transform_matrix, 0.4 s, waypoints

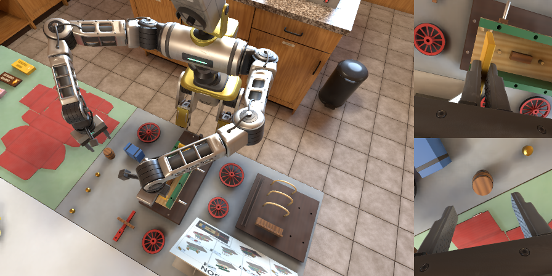R 439 -302 119, 0 0 -100, 92 -38 0, 70. L 558 26 201, -2 -12 -99, -100 9 1, 7. Base. Camera 697 235 953, -45 -14 -88, -34 94 2
right matrix: 0.382 0.924 0.000 0.439 0.924 -0.382 0.001 -0.302 0.001 0.000 -1.000 0.119; gripper: 0.070
left matrix: -0.093 -0.995 -0.016 0.558 -0.988 0.095 -0.119 0.026 0.120 0.005 -0.993 0.201; gripper: 0.007
base: 0.000 0.000 0.000

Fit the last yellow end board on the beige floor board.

left matrix: -0.115 -0.993 -0.014 0.559 -0.985 0.116 -0.125 0.023 0.126 -0.001 -0.992 0.194; gripper: 0.000
